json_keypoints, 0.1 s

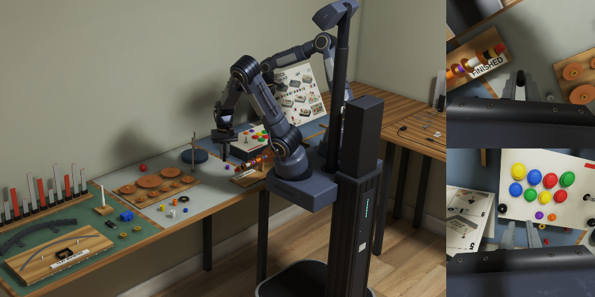R 548 -188 177, 7 2 -100, -26 97 0, 19. L 359 255 131, 0 0 -100, 50 87 0, 14. Base. Camera -1454 1953 1372, 66 -61 -44, -68 -73 0
{"right": {"points": [539.1, -190.4, 297.1, 552.6, -206.7, 177.4, 542.5, -169.0, 177.5]}, "left": {"points": [359.7, 254.0, 251.4, 367.6, 269.3, 131.4, 350.7, 239.8, 131.4]}, "base": [0.0, 0.0, 0.000]}

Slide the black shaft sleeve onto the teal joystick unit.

{"right": {"points": [539.0, -227.5, 296.8, 546.2, -245.2, 176.7, 536.1, -207.5, 176.9]}, "left": {"points": [383.5, 204.7, 256.2, 390.9, 218.0, 136.2, 375.6, 191.3, 136.2]}}
